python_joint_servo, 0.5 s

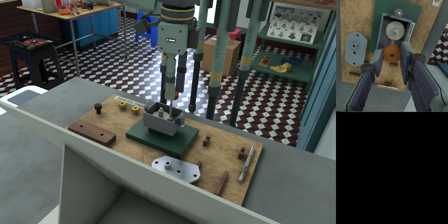R joints 12 109 -77 103 -69 98 155, 569 317 153, 0 0 -100, -87 -49 0, 28. Torso joints 618. Camera 967 666 437, -62 -56 -55, -69 72 5
arm.servo_j([0.218, 1.896, -1.345, 1.804, -1.199, 1.703, 2.707])
arm.gripper.move(0.028)
torso.move(0.618)

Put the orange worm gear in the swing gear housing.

arm.servo_j([0.221, 1.890, -1.352, 1.813, -1.205, 1.695, 2.709])
arm.gripper.move(0.000)
